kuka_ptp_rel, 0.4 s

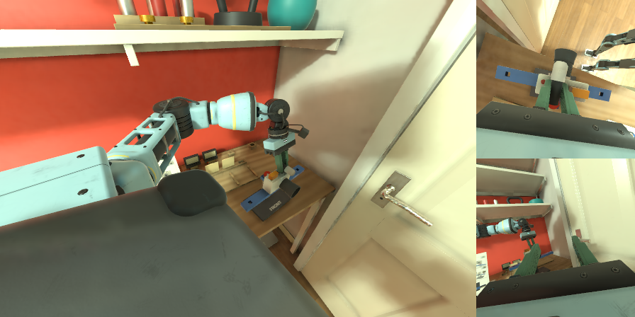R joints 86 69 -121 128 77 57 155, 386 -176 261, 63 69 36, 74 -67 -1, 62. L joints 104 57 -88 90 -75 80 121, 515 302 226, 1 -34 -94, -100 1 -1, 19. Torso joints 484. Base. Head 51 39. Camera 111 67 618, 49 61 -63, 78 -63 0

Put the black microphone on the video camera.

L: GRIP(29.1)
